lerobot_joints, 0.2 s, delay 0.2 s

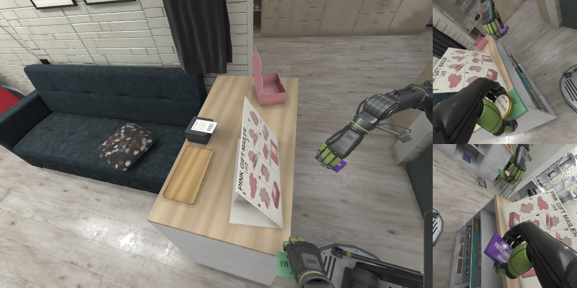R joints 84 72 -66 130 98 -67 -13, 372 -187 125, 17 -6 -98, 34 94 0, 45, tips 15 15 124, 21 75 125, 4 75 126, -12 73 121, -28 71 109. L joints 71 68 -53 128 100 -73 -14, 369 190 118, 9 4 -100, -34 94 1, 55, tips 16 -10 125, 21 -81 126, 4 -80 125, -13 -79 122, -28 -77 109. Torso joints 366. Base. Camera 439 347 761, 43 -50 -75, -84 -52 -13
{"right_j1.pos": 83.7, "right_j2.pos": 71.5, "right_j3.pos": -65.9, "right_j4.pos": 130.5, "right_j5.pos": 98.3, "right_j6.pos": -66.6, "right_j7.pos": -13.4, "right_grip.pos": 47, "right_thumb_x.pos": 15.2, "right_thumb_y.pos": 14.8, "right_thumb_z.pos": 124.5, "right_index_x.pos": 20.8, "right_index_y.pos": 75.4, "right_index_z.pos": 125.1, "right_middle_x.pos": 4.5, "right_middle_y.pos": 75.0, "right_middle_z.pos": 125.8, "right_ring_x.pos": -12.1, "right_ring_y.pos": 73.3, "right_ring_z.pos": 120.8, "right_little_x.pos": -27.8, "right_little_y.pos": 71.5, "right_little_z.pos": 109.1, "left_j1.pos": 71.4, "left_j2.pos": 68.3, "left_j3.pos": -52.7, "left_j4.pos": 127.8, "left_j5.pos": 99.7, "left_j6.pos": -73.1, "left_j7.pos": -13.8, "left_grip.pos": 58, "left_thumb_x.pos": 16.3, "left_thumb_y.pos": -10.0, "left_thumb_z.pos": 124.6, "left_index_x.pos": 20.6, "left_index_y.pos": -80.6, "left_index_z.pos": 125.6, "left_middle_x.pos": 3.7, "left_middle_y.pos": -80.0, "left_middle_z.pos": 125.3, "left_ring_x.pos": -13.0, "left_ring_y.pos": -79.4, "left_ring_z.pos": 121.6, "left_little_x.pos": -27.6, "left_little_y.pos": -76.7, "left_little_z.pos": 109.2, "t1.pos": 366.2, "forward.pos": 0.0, "left.pos": 0.0, "turn_left.pos": 0.0}

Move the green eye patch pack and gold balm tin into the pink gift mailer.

{"right_j1.pos": 83.7, "right_j2.pos": 71.6, "right_j3.pos": -65.9, "right_j4.pos": 130.4, "right_j5.pos": 98.4, "right_j6.pos": -66.5, "right_j7.pos": -13.5, "right_grip.pos": 32, "right_thumb_x.pos": 15.1, "right_thumb_y.pos": 24.9, "right_thumb_z.pos": 123.4, "right_index_x.pos": 20.7, "right_index_y.pos": 71.2, "right_index_z.pos": 124.5, "right_middle_x.pos": 4.6, "right_middle_y.pos": 70.2, "right_middle_z.pos": 124.8, "right_ring_x.pos": -12.1, "right_ring_y.pos": 73.4, "right_ring_z.pos": 120.8, "right_little_x.pos": -27.7, "right_little_y.pos": 71.4, "right_little_z.pos": 109.1, "left_j1.pos": 71.5, "left_j2.pos": 68.2, "left_j3.pos": -52.7, "left_j4.pos": 127.8, "left_j5.pos": 99.6, "left_j6.pos": -73.2, "left_j7.pos": -13.7, "left_grip.pos": 42, "left_thumb_x.pos": 15.9, "left_thumb_y.pos": -20.7, "left_thumb_z.pos": 123.7, "left_index_x.pos": 20.6, "left_index_y.pos": -75.6, "left_index_z.pos": 125.4, "left_middle_x.pos": 3.8, "left_middle_y.pos": -75.9, "left_middle_z.pos": 124.6, "left_ring_x.pos": -12.9, "left_ring_y.pos": -78.5, "left_ring_z.pos": 121.5, "left_little_x.pos": -27.5, "left_little_y.pos": -76.5, "left_little_z.pos": 109.2, "t1.pos": 366.2, "forward.pos": 5.0, "left.pos": -106.3, "turn_left.pos": 3.7}
